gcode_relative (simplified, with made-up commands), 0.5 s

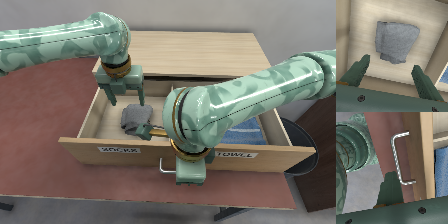R 288 -40 144, 0 -1 -100, 100 -4 0, 0. L 495 123 149, 1 0 -100, -2 -100 0, 77. Base. Head 0 52. Camera 155 0 532, 62 0 -79, 0 -100 0

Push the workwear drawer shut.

T2 G91 G1 X-8.2 Y0.3 Z51.4
